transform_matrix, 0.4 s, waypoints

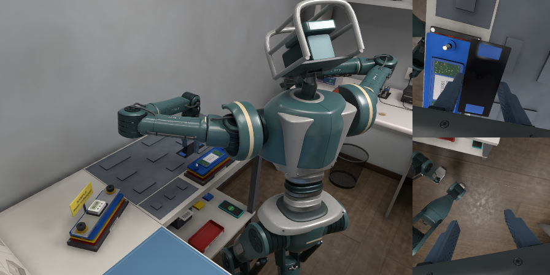R 308 -210 189, 0 0 -100, 82 -57 0, 69. L 347 273 110, 0 1 -100, 86 50 0, 53. Base. Camera -693 607 849, 79 -30 -54, -35 -94 2
right matrix: 0.571 0.821 0.000 0.308 0.821 -0.571 -0.002 -0.210 -0.002 0.001 -1.000 0.189; gripper: 0.069
left matrix: -0.503 0.865 -0.001 0.347 0.864 0.503 0.008 0.273 0.007 0.003 -1.000 0.110; gripper: 0.053
base: 0.000 0.000 0.000

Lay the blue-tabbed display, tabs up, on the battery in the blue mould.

right matrix: 0.570 0.821 0.000 0.308 0.821 -0.570 -0.001 -0.210 -0.001 0.000 -1.000 0.189
left matrix: -0.495 0.869 -0.001 0.335 0.869 0.495 0.008 0.203 0.007 0.003 -1.000 0.084; gripper: 0.049
